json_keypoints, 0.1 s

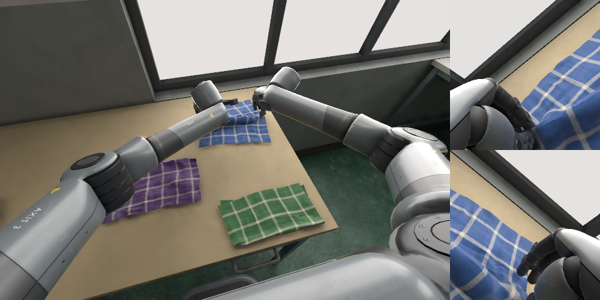R 708 -311 800, 0 0 -100, 100 0 0, 31, tips 16 23 123, 26 70 125, 6 70 124, -15 71 121. L 708 -95 797, 1 1 -100, -100 -2 -1, 0, tips 18 -46 120, 25 -59 125, 6 -57 124, -13 -53 121. Base. Head -14 52. Camera 124 -19 1352, 60 -15 -79, -24 -97 0
{"right": {"points": [708.0, -310.8, 919.9, 682.2, -311.1, 800.0, 733.3, -311.2, 799.8], "thumb": [16.3, 22.8, 123.1], "index": [25.6, 70.4, 124.8], "middle": [5.6, 70.5, 124.4], "ring": [-14.7, 70.7, 121.1]}, "left": {"points": [707.2, -96.5, 917.5, 698.3, -95.4, 797.4, 718.3, -95.0, 797.6], "thumb": [17.6, -45.7, 120.2], "index": [24.5, -58.6, 124.9], "middle": [5.6, -57.0, 123.5], "ring": [-13.1, -53.2, 120.8]}, "base": [0.0, 0.0, 0.000], "head": [-0.246, 0.907]}

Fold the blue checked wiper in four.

{"right": {"points": [707.3, -307.7, 915.7, 677.7, -308.0, 795.7, 736.3, -308.1, 795.6], "thumb": [16.8, 18.0, 123.1], "index": [26.2, 75.3, 124.8], "middle": [5.6, 75.4, 124.4], "ring": [-15.2, 75.6, 121.2]}, "left": {"points": [706.5, -96.6, 916.2, 697.6, -95.4, 796.1, 717.6, -95.0, 796.3], "thumb": [19.8, -62.8, 111.9], "index": [23.6, -42.1, 118.4], "middle": [5.6, -51.8, 121.3], "ring": [-13.2, -53.1, 120.8]}, "base": [0.2, 0.0, 0.000], "head": [-0.245, 0.906]}
